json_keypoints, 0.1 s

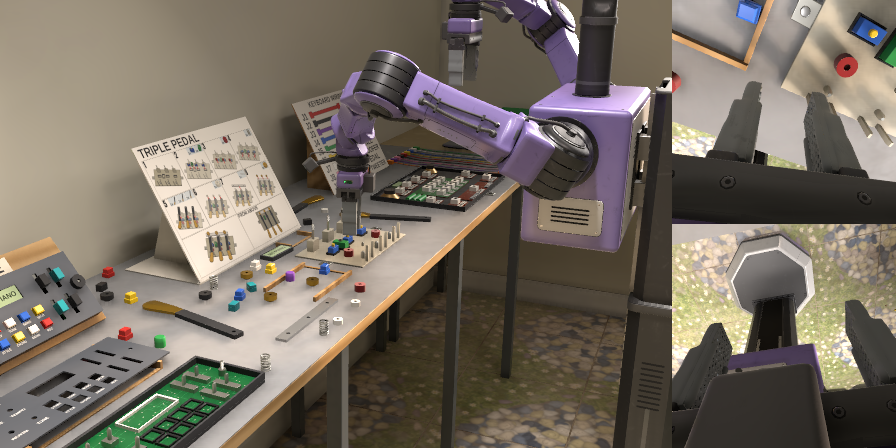R 334 -131 386, 0 0 -100, 0 -100 0, 94. L 499 75 92, 1 0 -100, 25 -97 0, 36. Base. Camera -162 1546 597, 41 -86 -30, -90 -43 0
{"right": {"points": [334.2, -131.7, 505.5, 334.0, -74.5, 385.6, 334.0, -188.5, 385.4]}, "left": {"points": [497.6, 74.7, 212.4, 505.5, 47.4, 92.5, 491.7, 101.9, 92.3]}, "base": [0.0, 0.0, 0.000]}

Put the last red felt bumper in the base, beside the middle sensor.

{"right": {"points": [333.6, -131.1, 505.7, 333.5, -74.0, 385.8, 333.6, -188.0, 385.6]}, "left": {"points": [461.8, 136.3, 211.3, 469.0, 109.3, 91.3, 455.1, 163.7, 91.3]}}
